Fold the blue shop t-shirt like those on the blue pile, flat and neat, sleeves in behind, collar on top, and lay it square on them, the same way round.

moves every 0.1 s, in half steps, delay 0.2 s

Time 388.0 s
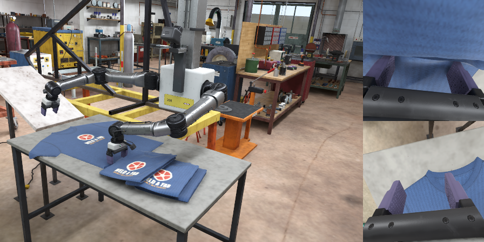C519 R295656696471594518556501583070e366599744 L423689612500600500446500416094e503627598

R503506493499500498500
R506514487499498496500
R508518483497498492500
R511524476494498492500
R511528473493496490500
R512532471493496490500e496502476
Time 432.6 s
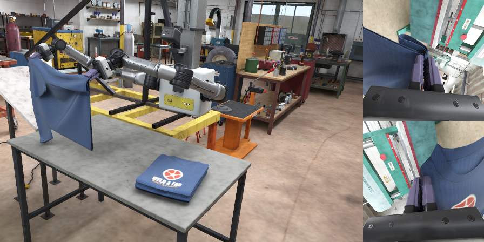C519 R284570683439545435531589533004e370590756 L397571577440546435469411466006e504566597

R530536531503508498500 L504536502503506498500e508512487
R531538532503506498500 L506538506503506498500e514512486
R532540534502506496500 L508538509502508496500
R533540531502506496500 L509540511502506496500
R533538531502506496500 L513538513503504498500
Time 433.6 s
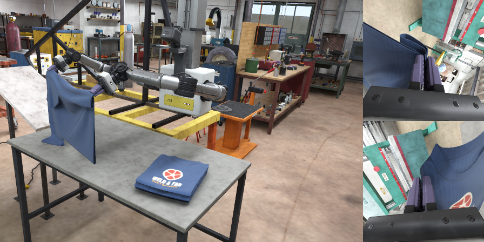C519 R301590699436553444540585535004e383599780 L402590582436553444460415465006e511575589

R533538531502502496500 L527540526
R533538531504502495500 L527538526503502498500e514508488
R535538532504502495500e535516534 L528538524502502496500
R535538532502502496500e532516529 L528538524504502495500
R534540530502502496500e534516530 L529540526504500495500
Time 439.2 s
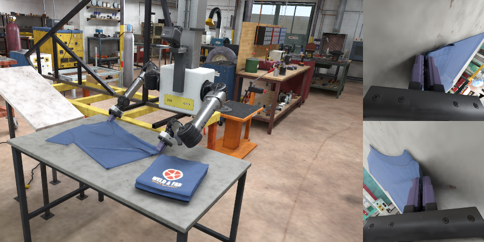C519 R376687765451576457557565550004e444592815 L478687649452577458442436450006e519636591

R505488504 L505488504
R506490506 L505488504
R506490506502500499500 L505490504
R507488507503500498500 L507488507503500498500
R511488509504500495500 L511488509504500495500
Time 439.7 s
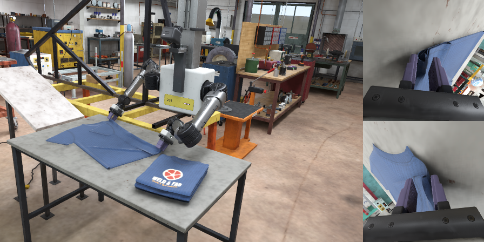C519 R377685766452577458558564550028e444587815 L479684650452577458442436450028e519635591

R512488511506500494500 L512486511504500492500
R512484511506500491500 L512486511506500491500
R510478508509500489500 L509478511511500491500
R505474504513500487500 L506474506513500487500
R501472502513500487500 L503472501513500487500
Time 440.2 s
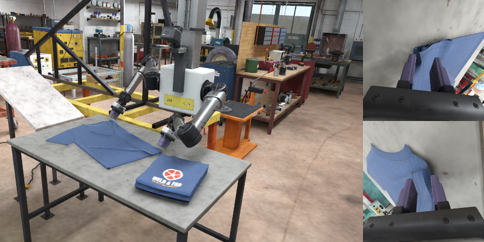C519 R380680768457582462562557554028e442577813 L482680653457582462438443446028e519635591

R500472500511500488500 L499472498511500488500
R495474496509500489500 L494474494511500488500
R489474491509500489500e449446467 L489474491509500489500
R486476486509500489500e441446462 L486476486509500489500e504470485
R481478482508500490500e448458465 L482478483508498490500
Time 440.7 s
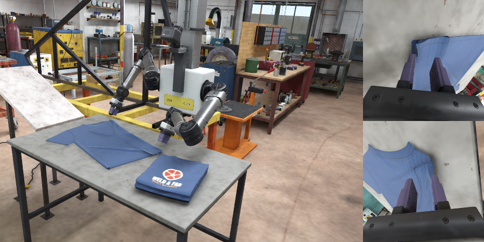C519 R380673768467590471568544559028e433564807 L481673652467590471432456441028e521630588

R481482482508500490500e455468468 L481480482509500492500
R482484483508500490503e457472468 L482484483509500492503
R483486485509500492500 L482488483508500490500
R480488484506500494506 L480488484506500494506
R479490483506500494500 L480488484506500494500
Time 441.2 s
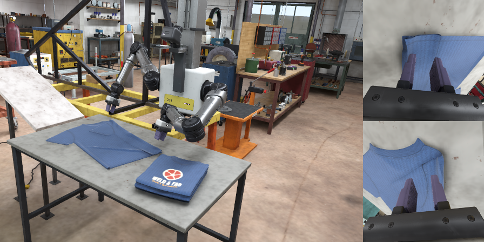C519 R375668763475594478571533562031e421555799 L476668648475594478429467438028e523624584

R481490482506500494503 L482490483506500494506
R481490482506500494500 L479490480506500494500
R478490481504500495500 L479492480504500495503
R478492481504498495500 L478492481504500495500
R477492479506500494505 L477494479506500494503
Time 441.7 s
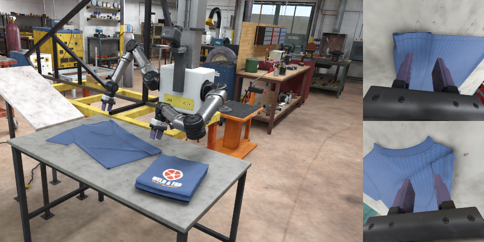C519 R369666759480596483573526563037e415553794 L471665643481597483427474436039e524620583

R477494479506500494500 L477494479506500494500
R476496478506500494503 L476494478506500494500
R476498478504500495500 L476496478504500495500
R477498479505500497500 L477498477505500497500
R486498486503500498500 L486500486503500498500
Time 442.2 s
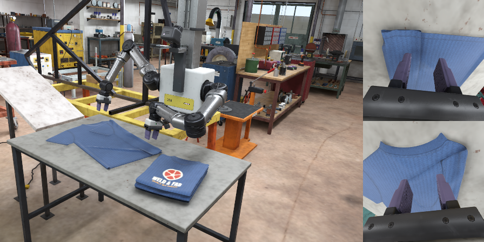C519 R363664753486598487574519564045e408554791 L464664638486598487426481435042e525618582

L495500496502500499503
hold
L501500502
hold
hold
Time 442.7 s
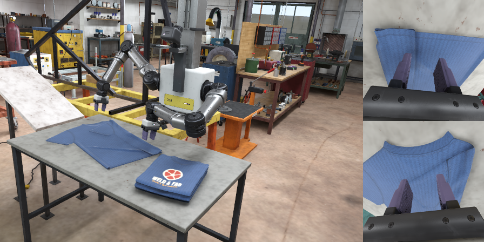C519 R361664752487598489574518565045e406555790 L463664636487599489426483435046e525618582

hold
hold
R498500497 L499500498
R496500493 L495500496
R492500484 L490500492
R489500476502500499500 L485500488502500499500
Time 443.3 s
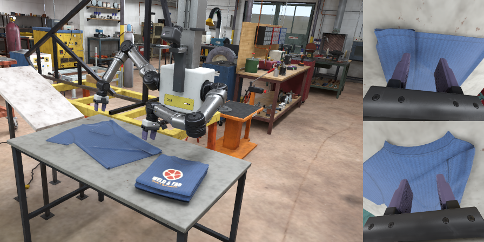C519 R361664751487598488574518565045e406555789 L462664635487599489426483435045e525618582

R483502468 L482500483
R481502460502500499500 L478500478501500497500
R477502451502500496500 L474502476501500497500
R472502444 L471504474503500498500
R470502441501500497500 L467504472503500498500
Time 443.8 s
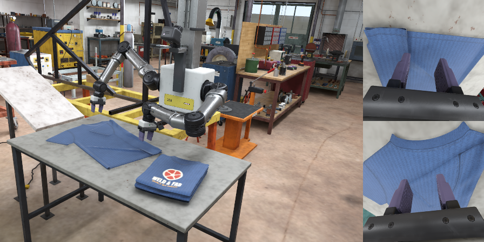C519 R356664742488599490574515565045e400558786 L457664631489599490426485435045e524617582

R470504441502500499500 L468504471
R471504442503500498500 L470504472502500499500
R470504441503500498500 L470506472503500498500
R470506441 L467506472502500496500
R468506442501500497500 L468508473502500496500
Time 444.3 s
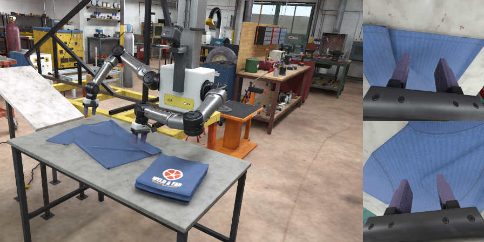C519 R348665726491599492575512565045e389566780 L449665624491599492425488434045e522617583

R468506445502500496500 L470508472
R470508443 L470508472502500499500
R470508443503500498500 L471508474503500498500
R468508445 L471510474
R466508446502500499500 L471510474502500499500
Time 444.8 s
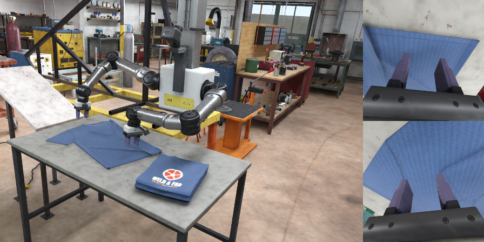C519 R340667711494600494575509566045e380578773 L440668616494600495425492434045e517617585

R467510447502500499500 L471510474501500497500
R467510447503500498500 L472510473502500496500
R466510446 L473510474
R466510446502500499500 L473512474502500499500
R467512447501500497500 L472514476502500499500
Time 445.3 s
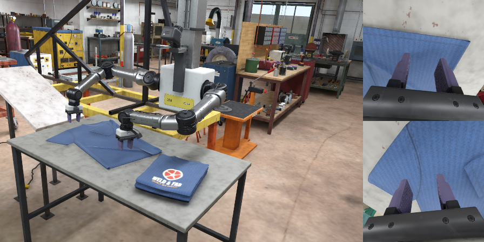C519 R331670697495600496575506566045e373594764 L433670610496600497425495434045e513618588

R467516447501500497500 L472518476502500499500
R467520450503500498500 L472520476502500499500
R467524450 L474524476502500499500
R467526450502500499500 L474524476501500497500
R467528450502500499500 L476526478501500497500
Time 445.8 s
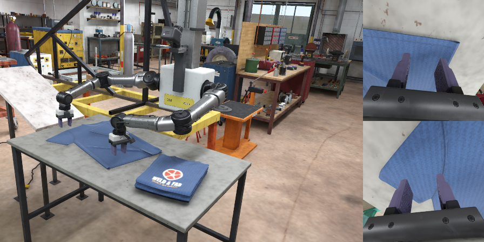C519 R322674684498600498575503566045e369610750 L425675603498600499425497434045e507620592

R467530454e492536433 L474526479
R471528459502500499500e495530438 L479524480502500499500e477504520
R475522466 L483520485e479502519
R481520472 L487516487e484502516
R484516479 L489514491
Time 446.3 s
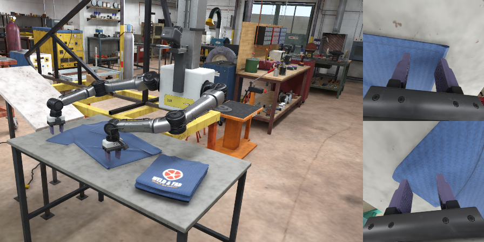C519 R314681672500600499575501566045e367620733 L420682598500600500425500434045e500621598

R489512488502500499500 L493510493
R494506492 L495506496
hold
hold
R498500501
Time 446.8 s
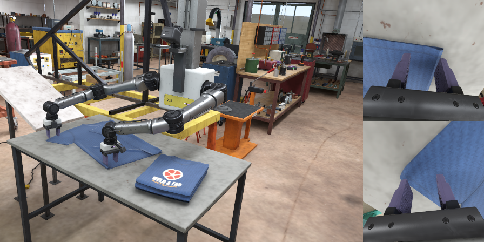C519 R311684669500600500575500566045e367623727 L418684596500600500425500434045e498622601

hold
hold
R500502500 L500502500
R500506500 L500504500
R500510500 L498508501502500499500
R500512500 L499512498
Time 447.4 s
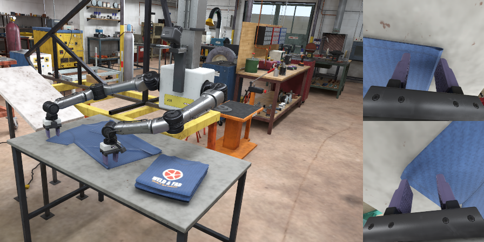C519 R311684669500600500575500566045e367623726 L418684596500600500425500434045e498623601

R498512501 L500514500
R498514501 L500514500
R500514500 L498514501
R499514498 L500514500
R497512499 L500512500
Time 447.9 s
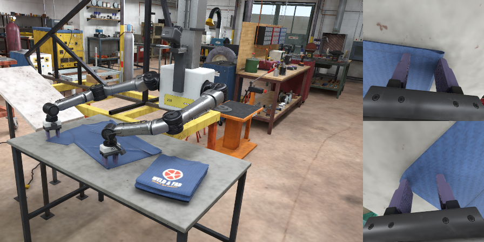C519 R311688669500600500575500566045e368624725 L418687596500600500425500434045e497624602

R498512501 L499512498
R500510500 L497510499
R500506500 L498506501500500500497
R500506500 L501506502500500500509
R501506502 L503506501
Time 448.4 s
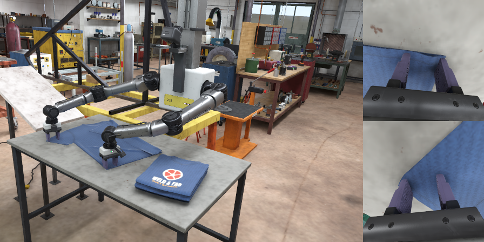C519 R311690669500600500575500566045e368625724 L417690596500600500425500434046e496625604

R501506502500500500495 L503506501500498500504
L503506501500498500508
L503506501500500500505
hold
L503506501500500500508
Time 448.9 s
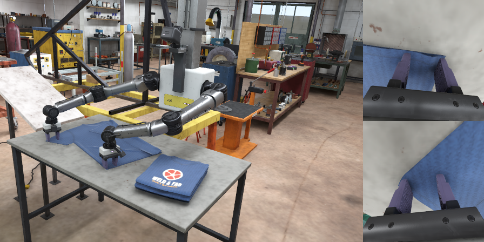C519 R310690669500600499575500566045e368625724 L417690596500600500425500434044e496626603

hold
R504506502501500502496 L504506502500500500497
R505506504
R506506506500500500496 L507506503500498500490
R506506506 L508506504500498500490
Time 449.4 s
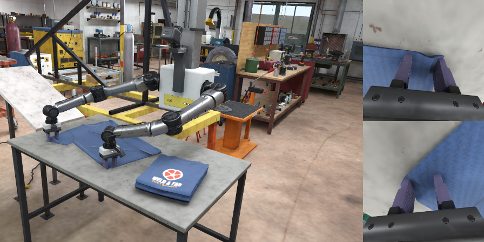C519 R310690669500600500575501566036e368625725 L417690596500600500425500434040e496626603

R506506506502500499496 L508506504500500500497
R506506506 L508506504
R509506506500500500495 L509506506500500500494
R509506506 L509506506
R509506506500500500497 L509506506500500500490
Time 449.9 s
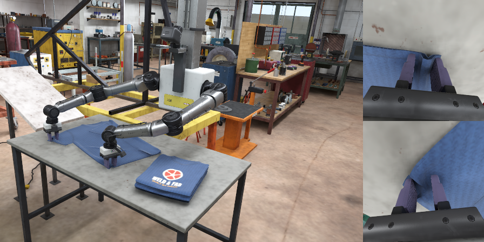C519 R311690669500600500575500566025e368625726 L418690597500600500425500434030e498626602

R506506506 L508506504
R506506506502500499495 L507506503500500500497
R506506506 L508506504
R508506504500500500496 L508506504502500499496
R509506506 L509506506
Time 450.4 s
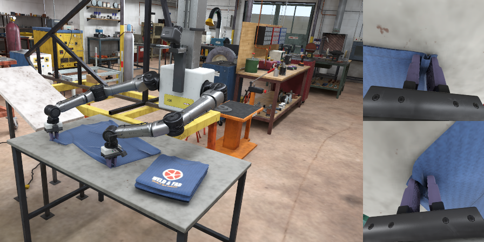C519 R312690670500600500575500566016e368625728 L419690598500600500425500434016e499626601

R507506507502500499494 L508506504500500500494
R507506507502500499494 L508506504500500500494
R508506504 L508506504
R509506506 L510506508
R510506508
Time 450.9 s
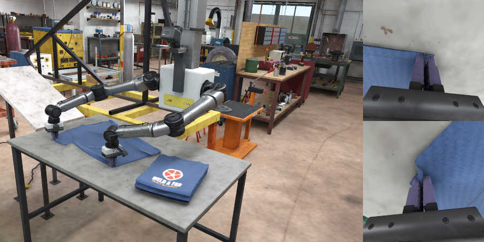C519 R313690671499600500575501566005e368624730 L420690598500600500425500434005e500626600

L508506504
hold
hold
hold
hold
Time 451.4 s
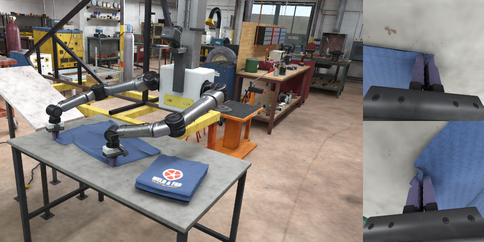C519 R314690672499600500575501566004e368624731 L420690599500600500425500434005e501626600

R505502504 L506504501
R505498504 L506500501
R505496504498500501500 L506500501498500501500
R505492504 L504500502497500502500
R506488506497500502500 L501498502498498504500
R509484506498500504500 L501496502498500504500
R508478509496500505500 L504494502496500505500
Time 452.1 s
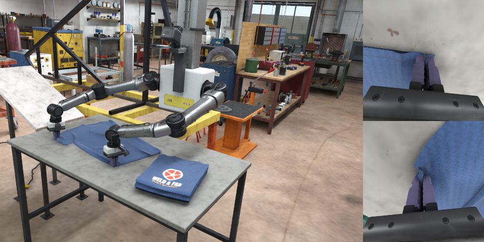C519 R315688673499600498575502566004e368623734 L421690599498600499425498434005e502626599

R511474509494500506500 L504492502494500506500
R513470513494500506500 L504492502494500506500
R517466515493500507500 L503490505494500506500
R519458518493500507500 L505490504493500507500
R522456522493500507500 L506488506491500508500e513486484
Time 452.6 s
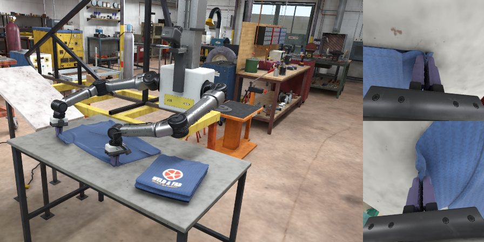C519 R318681676493600494575510565004e368616743 L422687600493600494425491434005e505626596

R524454522493500507500 L506488506492500510500
R527454523491500508500 L506486506494500509500
R528452524491500508500 L508486504493500507500
R529454526493500507500 L507486507493500507500
R530456528493500507500 L507488507494500509500
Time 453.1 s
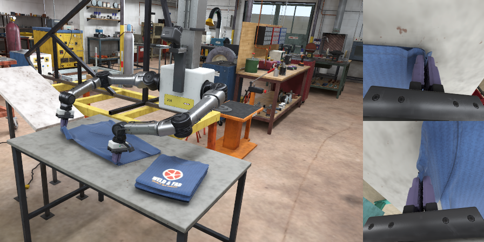C519 R325669682485598487574520564004e370603757 L424684602485598487426481435005e509623592

R530458528493498507500 L507488507494500509500
R533460531493498507500 L508488509491500508500
R533462531493500507500 L508488509491500508500
R534466530491500508500 L510490508493500507500
R535470532491500508500 L509490506493500507500
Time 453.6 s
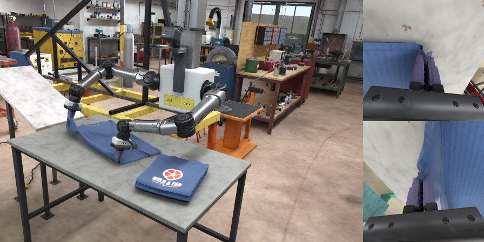C519 R334658689478596481572530563004e376586768 L426681604478595480428470437005e513622589

R537476533493500507500e534450537 L509492506491500508500
R537480533493500507500 L508492509492500510500
R537486533493500507500 L510494508494500509500
R537490533494500509500 L510494508493500507500
R537496533492500510500 L508496509491500508500
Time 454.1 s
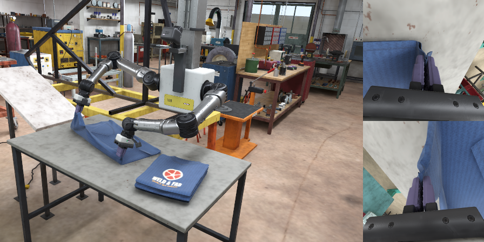C519 R343652698470592474569539561004e385572777 L428678606470592474431461439005e516621587

R537500533491500508500 L508496509492500510500
R539506534493500507500 L510500508494500509500
R538512532493500507500 L510500508493500507500
R537518533493500507500 L508502509491500508500
R537522533493500507500 L508502509491500508500
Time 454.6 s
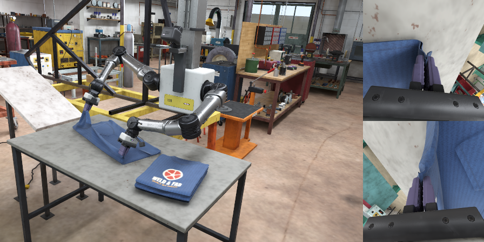C519 R353652706463587468566549557004e394565784 L431678608463587468434451442005e519622586

R535526532494500509500 L510504508493500507500
R534530530492500510500 L509506506493500507500
R533534528491500508500 L509506506492500510500
R532536529493500507500 L508506509492500510500
R532538529494500509500e534550540 L507506507493500507500
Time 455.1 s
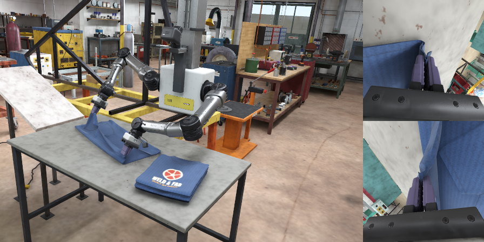C519 R363659715456581462562558553004e402571793 L433679610457582462439442446005e521625585

R529540529494500509500e538556542 L506508506493500507500
R528542524491500508500e537556538 L506508506491500508500
R528544524493500507500e539556534 L507508507492500510500
R526544524493500507500e545556535 L506508506492500510500
R524542522494500509500e547558531 L508510504493500507500
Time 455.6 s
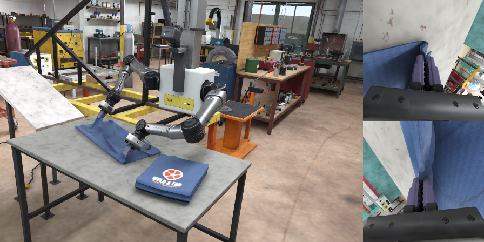C519 R371670721450575457557566549004e411585803 L435681612450575457444434450005e523628586

R522538519494500509500e545556525 L507508503493500507500
R518534517493500507500 L505506504493500507500
R514530514494500506500 L502506503493500507500e499504503
R512526511494500506500 L502506503494500506500
R508520509496500505500 L501504502496500505500
